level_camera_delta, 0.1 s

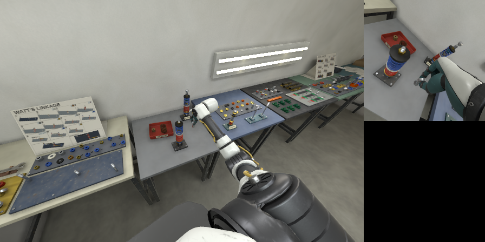R 79 571 598, 1 100 0, -50 0 87, 0, tips 14 36 124, 20 53 126, 6 44 63, -10 42 56, -22 41 52. Base. Head -32 43. Camera 806, 0 68 73, 100 0 0

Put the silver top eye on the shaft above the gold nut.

R466454493500511500501t505517493i500482492m500501500r500500500l500500499 B500500500 E501500
